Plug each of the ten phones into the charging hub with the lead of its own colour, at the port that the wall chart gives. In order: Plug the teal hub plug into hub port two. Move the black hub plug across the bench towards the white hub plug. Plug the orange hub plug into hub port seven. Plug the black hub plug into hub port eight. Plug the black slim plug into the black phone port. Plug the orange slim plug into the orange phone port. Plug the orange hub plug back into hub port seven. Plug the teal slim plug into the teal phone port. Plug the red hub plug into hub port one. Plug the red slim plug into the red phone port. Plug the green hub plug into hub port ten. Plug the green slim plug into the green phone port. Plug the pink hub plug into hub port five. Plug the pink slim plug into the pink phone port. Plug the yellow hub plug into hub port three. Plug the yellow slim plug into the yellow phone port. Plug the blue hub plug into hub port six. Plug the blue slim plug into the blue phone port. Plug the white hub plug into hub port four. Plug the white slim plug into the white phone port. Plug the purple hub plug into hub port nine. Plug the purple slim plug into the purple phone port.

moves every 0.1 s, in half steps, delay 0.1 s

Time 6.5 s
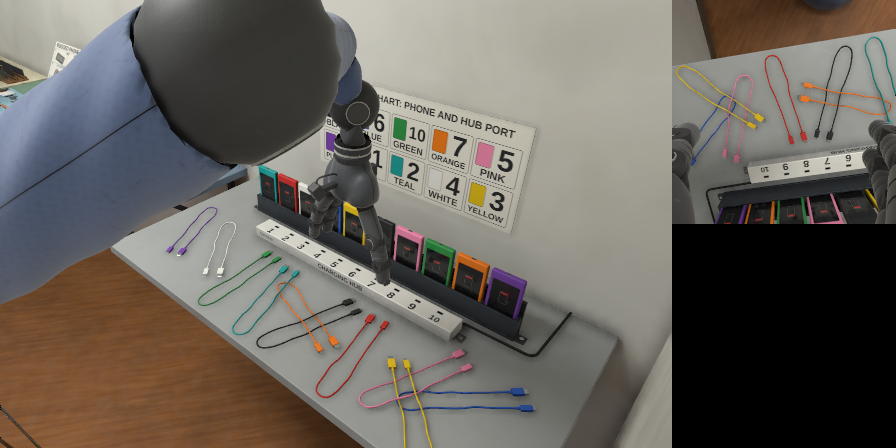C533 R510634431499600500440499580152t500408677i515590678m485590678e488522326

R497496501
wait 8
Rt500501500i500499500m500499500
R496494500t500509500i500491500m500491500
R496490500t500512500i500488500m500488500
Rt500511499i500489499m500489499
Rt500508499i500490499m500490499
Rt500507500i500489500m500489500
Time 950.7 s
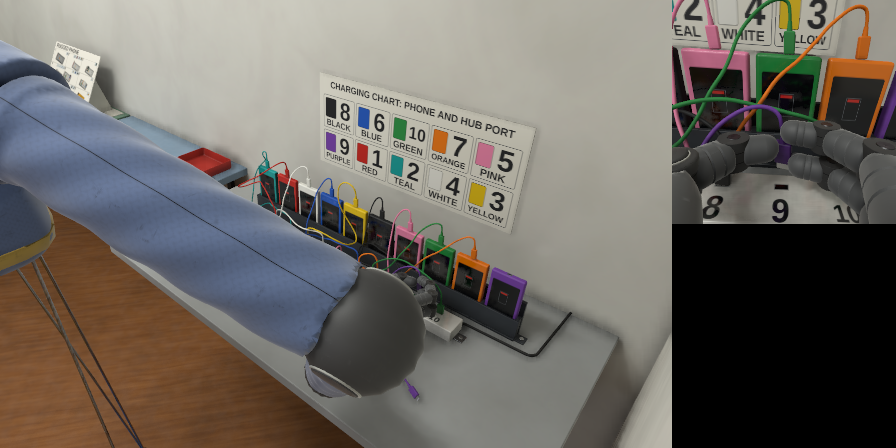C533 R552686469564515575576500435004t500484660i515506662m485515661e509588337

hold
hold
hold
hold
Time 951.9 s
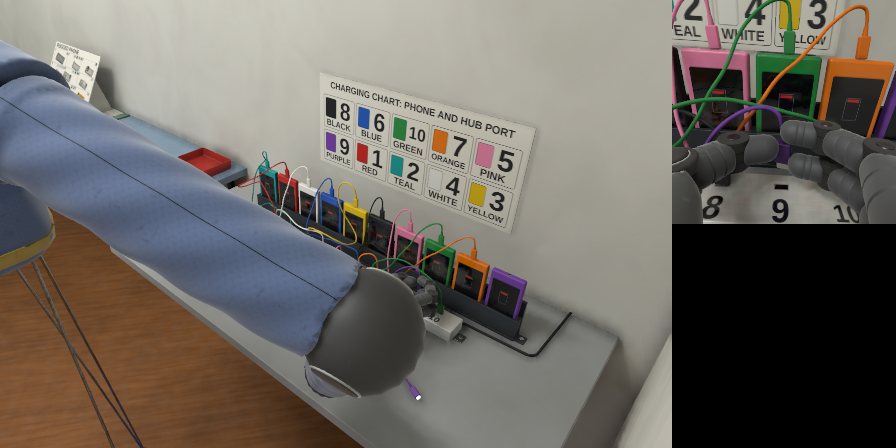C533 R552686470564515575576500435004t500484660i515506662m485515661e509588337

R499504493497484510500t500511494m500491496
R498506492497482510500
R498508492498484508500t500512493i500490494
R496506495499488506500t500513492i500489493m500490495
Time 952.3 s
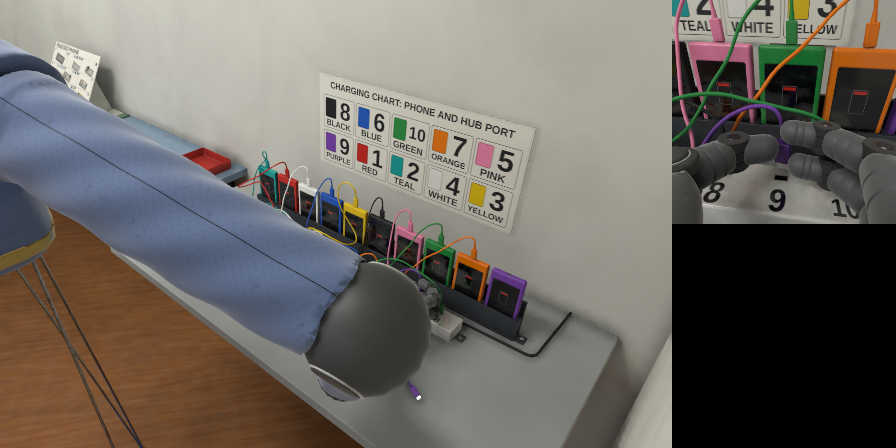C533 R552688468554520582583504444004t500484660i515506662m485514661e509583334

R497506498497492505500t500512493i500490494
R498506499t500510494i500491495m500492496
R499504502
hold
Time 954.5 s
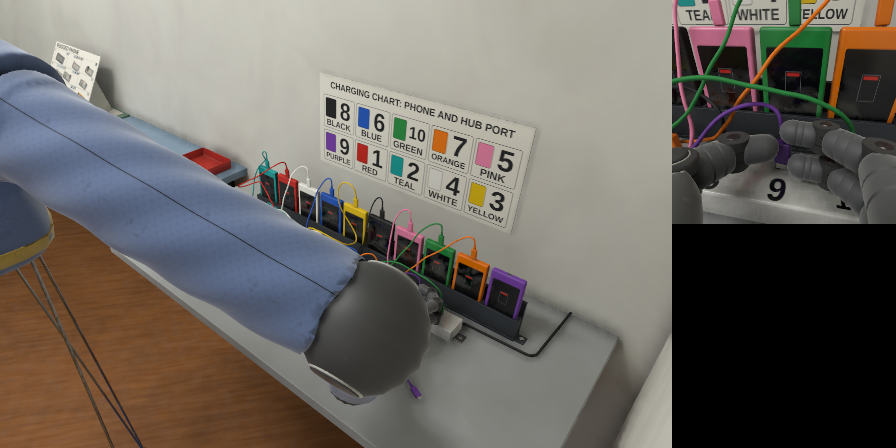C533 R552691469550522584585506448004t500484660i515506662m485514660e509583334

R496522503492500498500t500525482i500480485m500480489
R494522503488500498500
R494522506486500497500
R494520503488500498500
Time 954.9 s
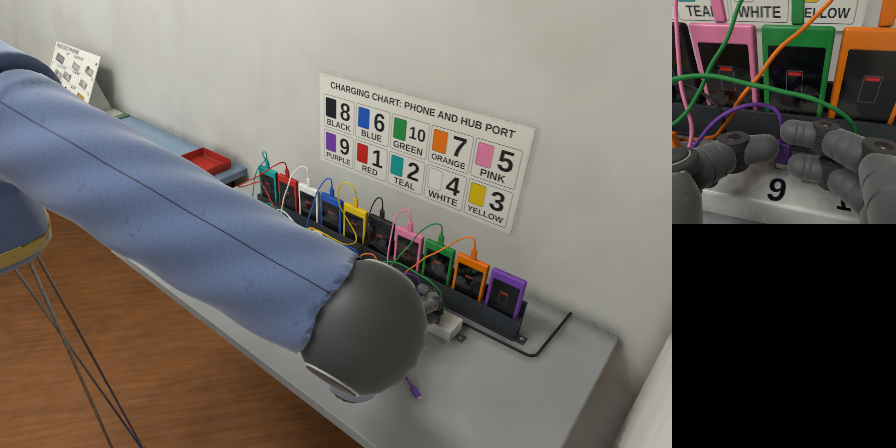C533 R552692469550524583585503448004t500484660i515506662m485514660e509583334

R492520498
R493520496496500500500
hold
hold
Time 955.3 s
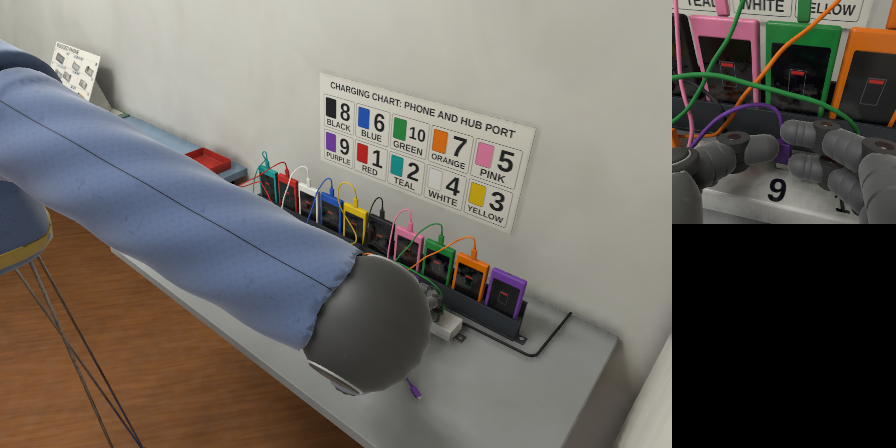C533 R552692469551527582585500448004t500484660i515506662m485515660e510581333

R493520496499500502500
R496520495502500508500
R498520495504500514500
R497520498491500509500
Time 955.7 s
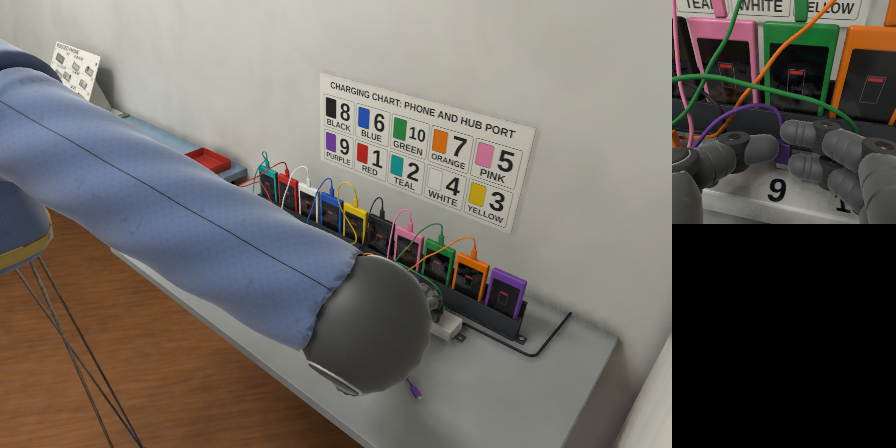C533 R552692469549527583585504448004t500484660i515506662m485515660e510581333

R493520501479500497500
R488520500482500483500
R486520497497500476500
R489522491515500485500
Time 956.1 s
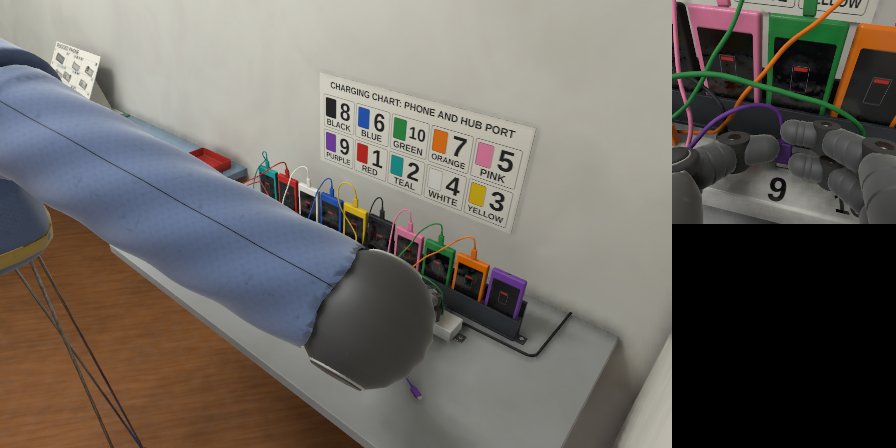C533 R552692470551531580585495448004t500484660i515506662m485515661e510579332

R494520490521500500500
R497516494509500509500
R498512499492500510500
R497510501489500508500
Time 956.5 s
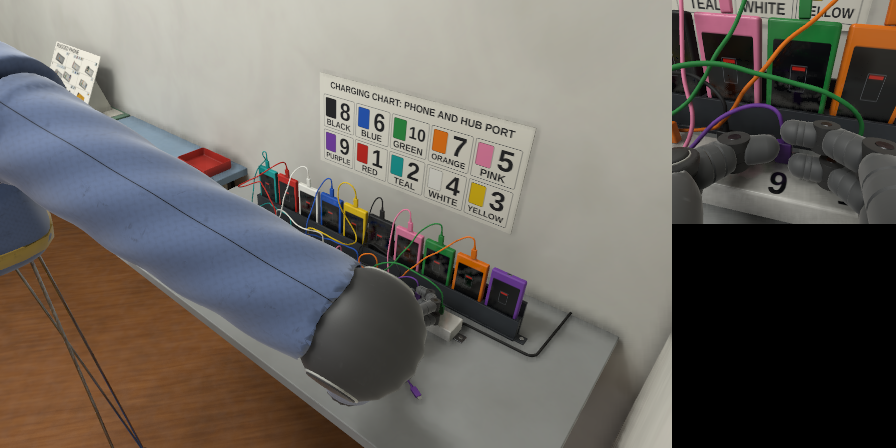C533 R552693469551524583585499448004t500484660i515506662m485515661e509585334

R496512500
hold
hold
R497504498t500524483i500480486
R497498498t500517488i500488490m500486491
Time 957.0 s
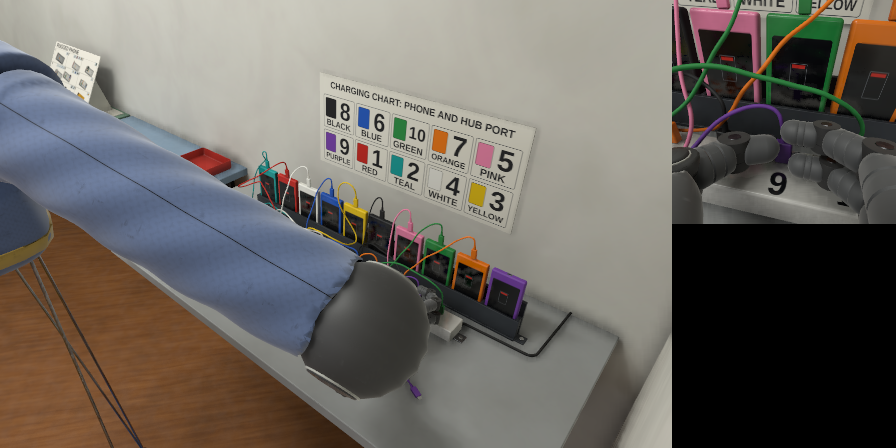C533 R552693469550527582585500448004t500484660i515506662m485515661e509583332

Rt500504496i500503496m500497497
R496498500t500495499i500512498m500504499
Rt500494499i500514498m500505499
Rt500493500i500512500
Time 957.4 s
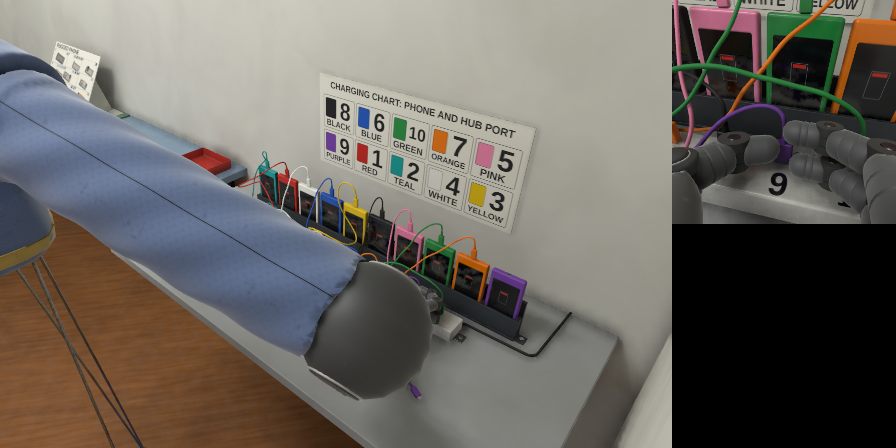C533 R552693469550528582585500448006t500484659i515510660m485516660e509582332

R497496498t500497500i500505500
Rm500501500
Rt500501500i500499500
hold
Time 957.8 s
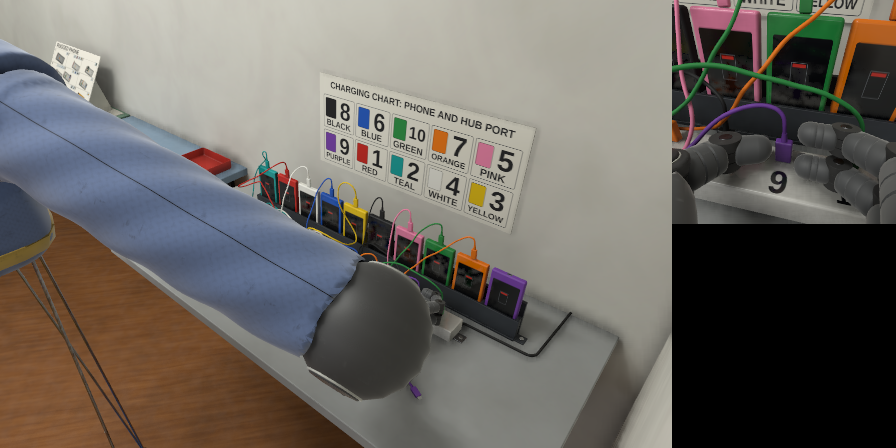C533 R552693469550528582585500448019t500479659i515520660m485520660e509582332

R497496498t500502500i500498500m500498500
R489494487t500503499m500498499
R478490469t500501500m500498500
R461484439t500503498i500497499m500497499e487480458
R449478410t500499500i500500501m500500501e480468441
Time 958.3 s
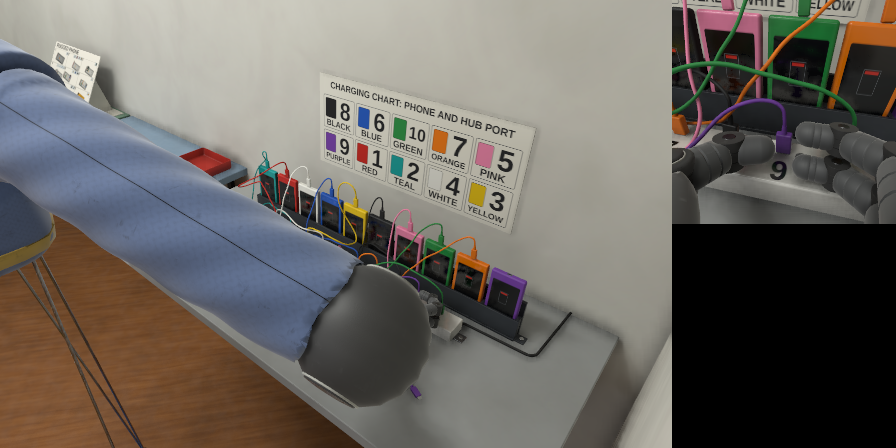C533 R549692465550528582585500448015t500481658i515519660m485518660e508581329

R458468385503500499500t500500501i500500501e471460424
R477460377503502502500t500499501e466448417
R497458391488500505500
R508460411470498509500
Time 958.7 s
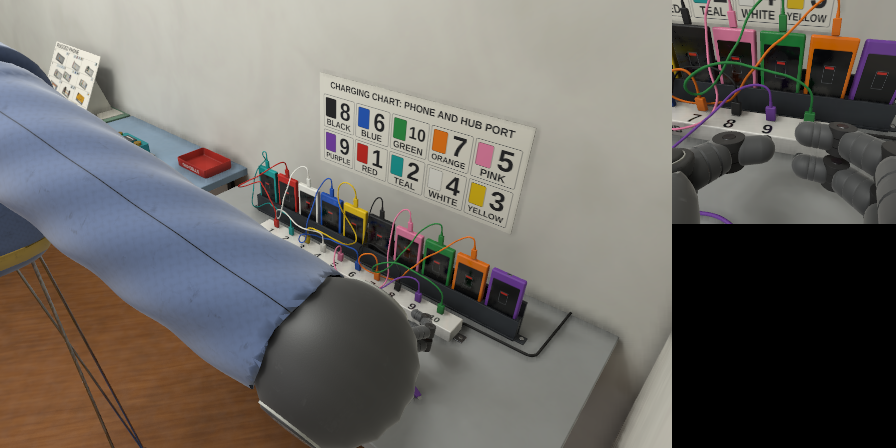C533 R542686441551529581585501447015t500481659i515518660m485518660e502572314

R512464433457494511500
R509470448453492510500
R506474460449488510500
R504478468447484509500
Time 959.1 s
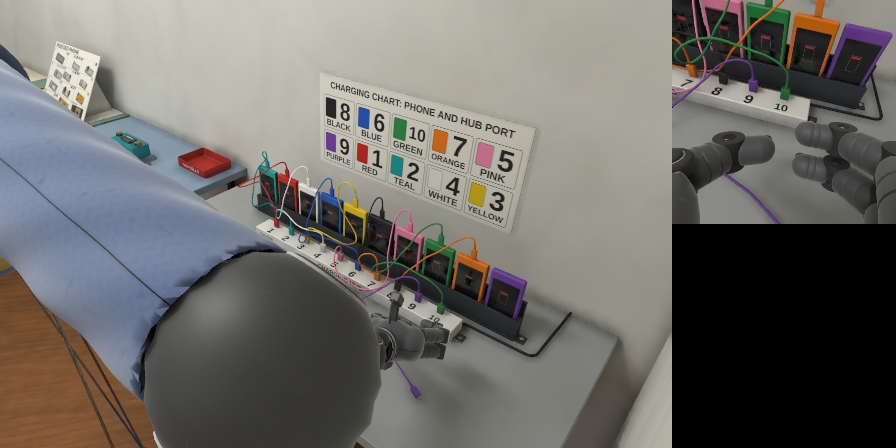C533 R544680428545554571587491451015t500481658i515518660m485518660e493553296

R504480472447482509500
R503484474447480509500
R504486477447478509500
R504488481446472511500
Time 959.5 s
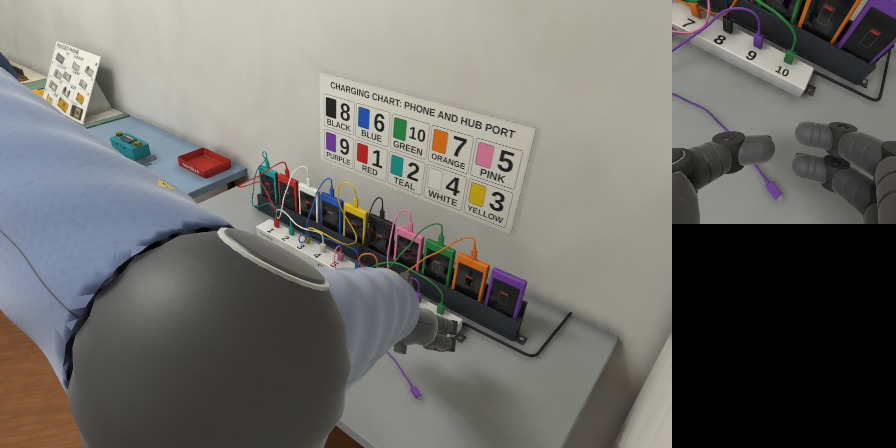C533 R545678421534579551593481469015t500481658i515518660m485518660e489546291

R504492481444468515500
R502494480440464517500
R502498480438460521500e581512609
R503504479441456524500
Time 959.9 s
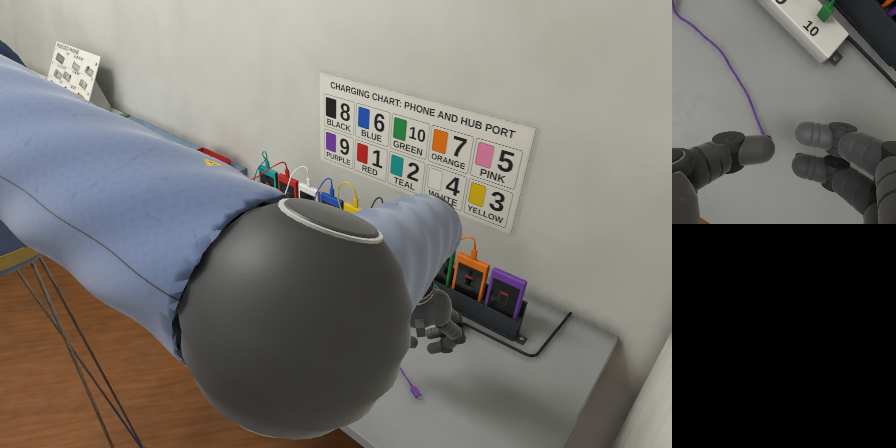C533 R545678416516596523599484499015t500481658i515518660m485518660e497548300

R502512476444456526500
R500528475458464522500
R498542478473476515500
R498540483484488507500
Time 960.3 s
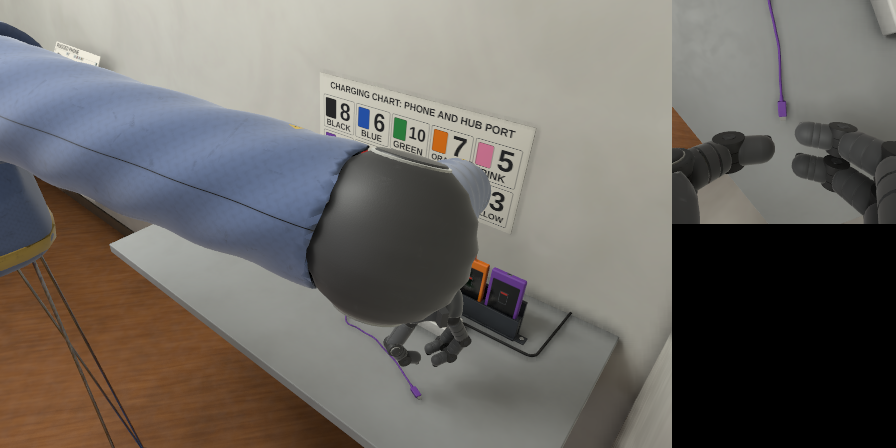C533 R545683409498600494596504529015t500481658i515518660m485518660e511550322

R498528492
R497512498
R496502503
hold
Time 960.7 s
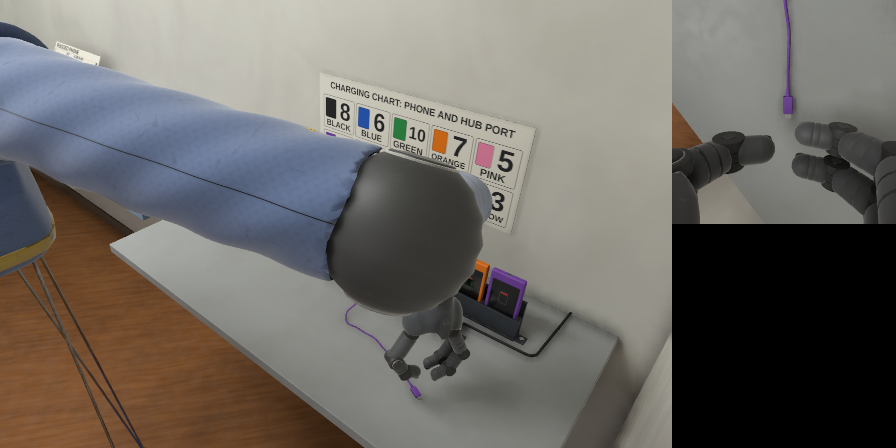C533 R545689408496599489594507532015t500481658i515518660m485518660e514553328

hold
R495506509500496500500
R492518514500494500500
R488532521500492500500
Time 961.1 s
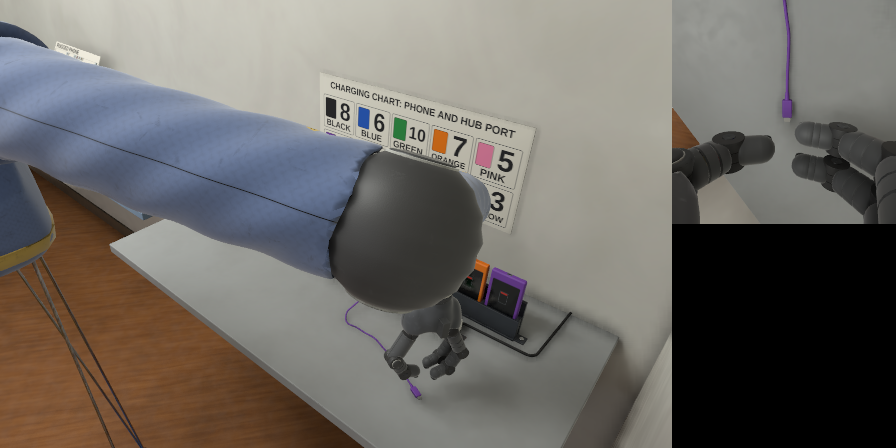C533 R545690409496599489594507534015t500481658i515518660m485518660e514553329

R487542523500490500500
R487546520500492500500
R490542513500496500500
R493530505
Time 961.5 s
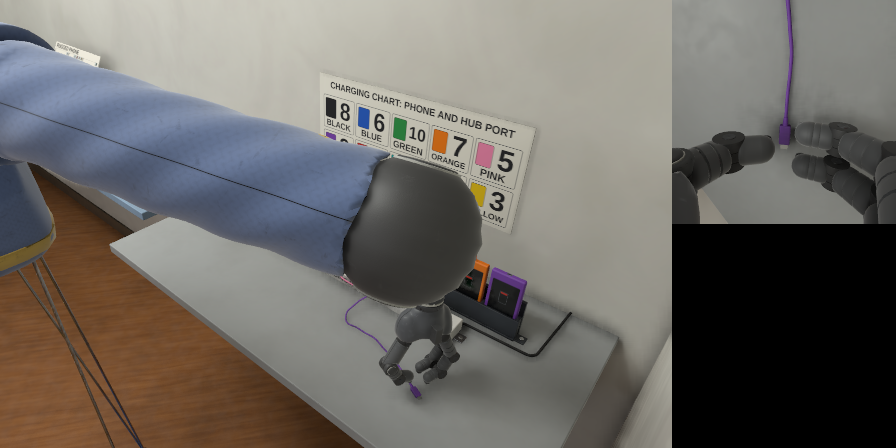C533 R543699413496599489592508539015t500481658i515518660m485518660e516557334

R496516503e503506511
R498506499
hold
hold
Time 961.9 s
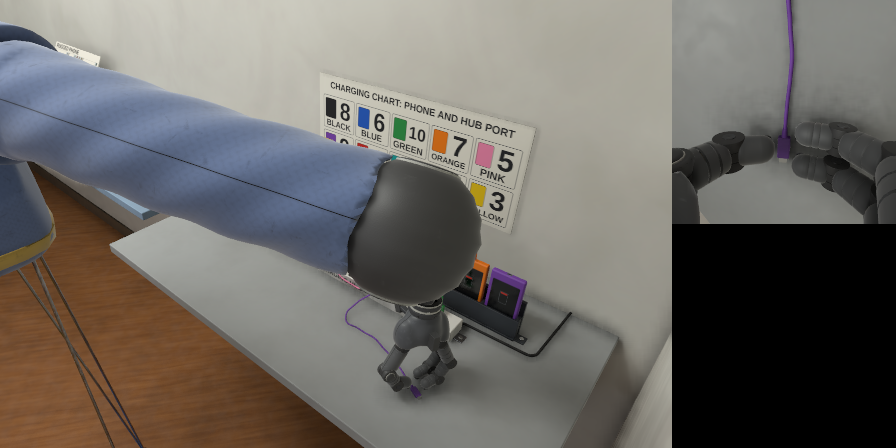C533 R543703413496599489592508539015t500481658i515518660m485518660e517559337

hold
R497498501503498499500
R497502501504500500500
R496506500504500500500
R496506500
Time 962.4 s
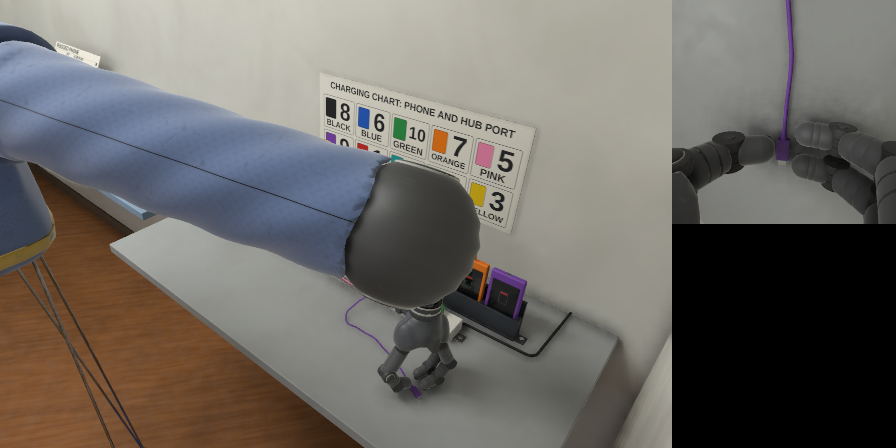C533 R543704414496599491592507539015t500481658i515518660m485518660e516559336

R496506500
R497506501
R497504501
R497504501
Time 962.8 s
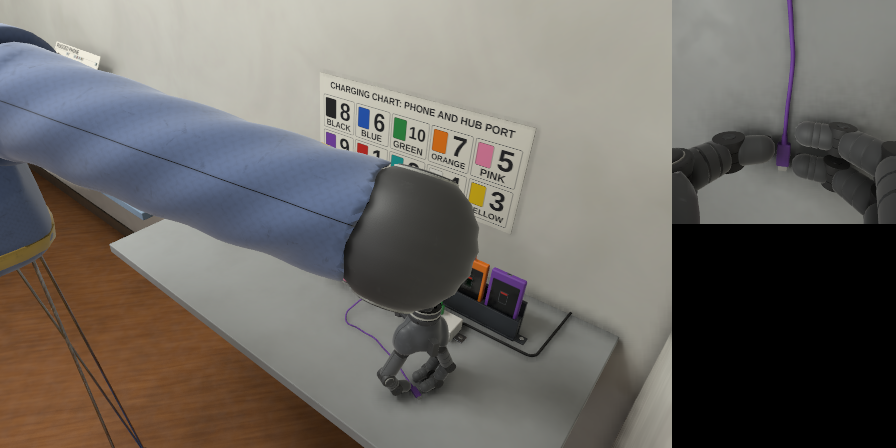C533 R543706413496600491592507540015t500481658i515518660m485518660e516560336

R497504501
R497496501
Ri500501501
hold
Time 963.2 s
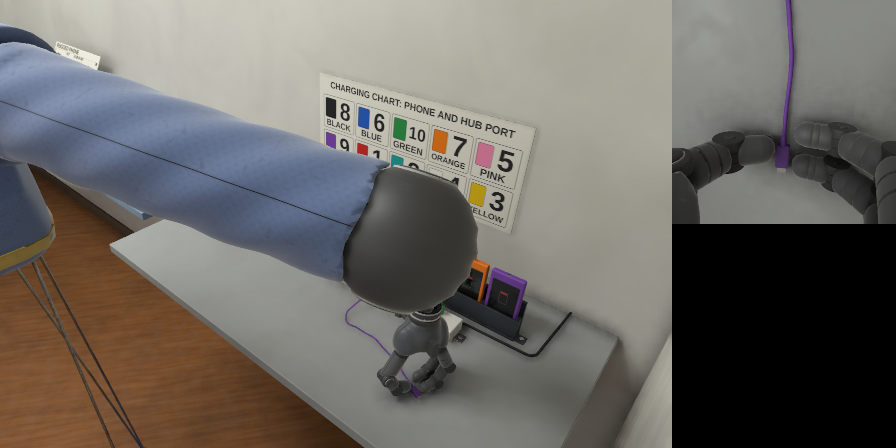C533 R543706414496600492592507540015t500481658i515518660m485518660e516560336

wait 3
Rt500503500i500497500m500496499
Rt500505500i500495500m500494499
R497498498m500495500
Rt500504500i500495500m500495500
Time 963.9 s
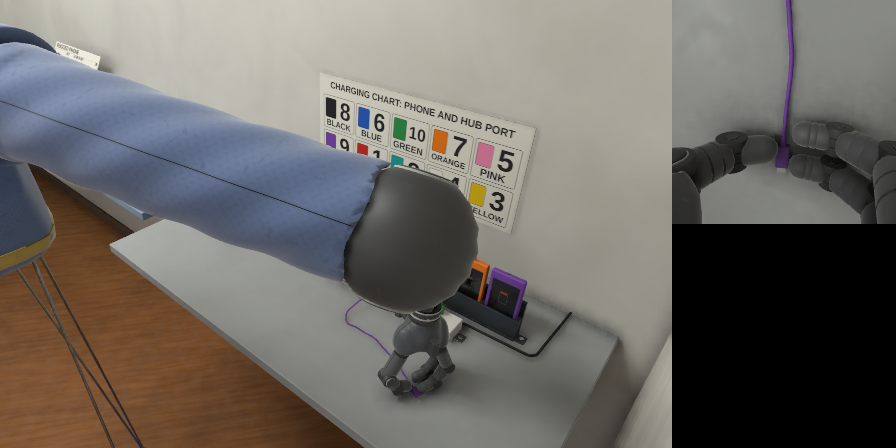C533 R543706414496600491592507540008t500484658i515515660m485514660e516560336

Rt500498500i500495500m500501500
R497498501t500498500i500495500m500501500
Ri500495500
Rt500503499i500499499m500497499
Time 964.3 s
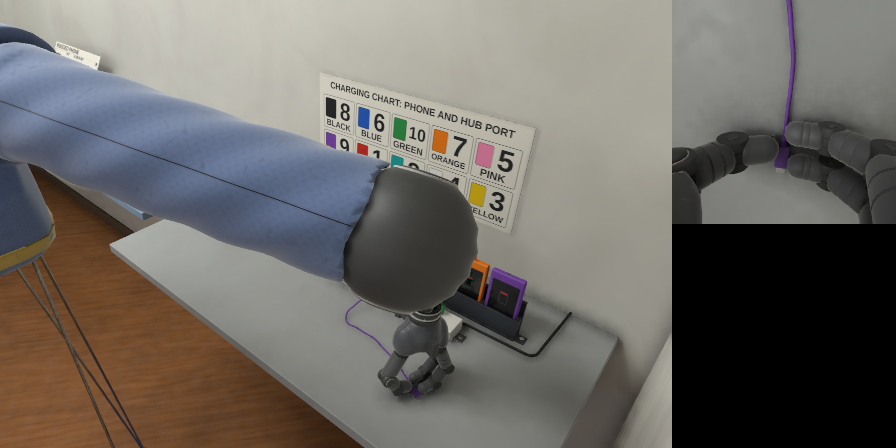C533 R543706414496600491592507540006t500483658i515509660m485514660e516560336

hold
Rt500504499m500496499
hold
Rt500503499i500499499
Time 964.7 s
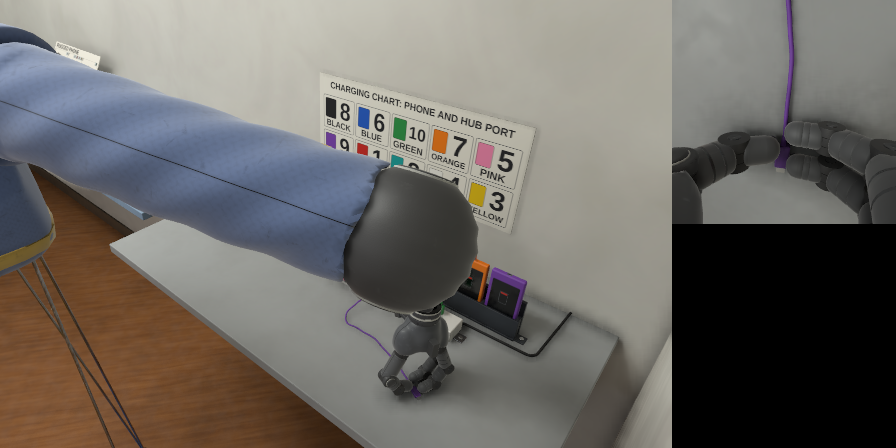C533 R543706414496600491592507540004t500485658i515510659m485513660e516560336

Rt500504498i500498499
Rm500496498
Ri500497499
hold
Rt500506497i500497498m500495497
Ri500496498m500494498
Rt500507497
Rm500493497
Rt500508496i500495497
Rm500492496
Rt500509495i500494497
R497496501m500491496
R497494501t500510495
R497492501t500510494i500493496m500490495
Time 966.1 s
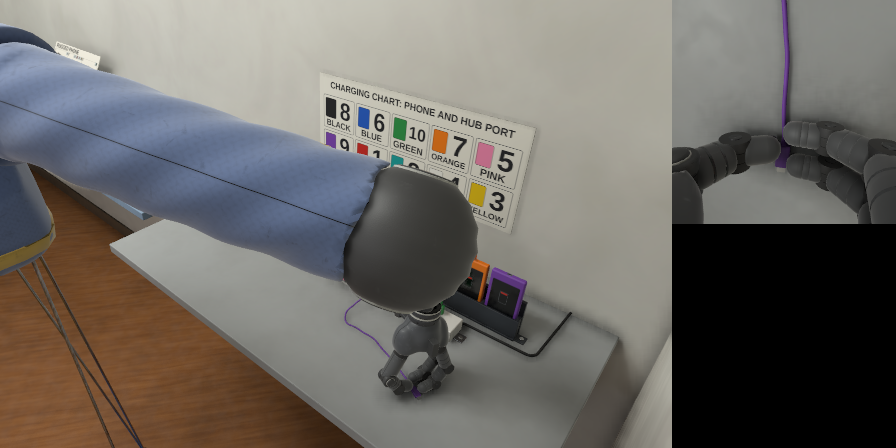C533 R543706414496600491592507540003t500486659i515508660m485513661e516560336

Rt500511494m500489495
Ri500492496
hold
R498496499m500488494
hold
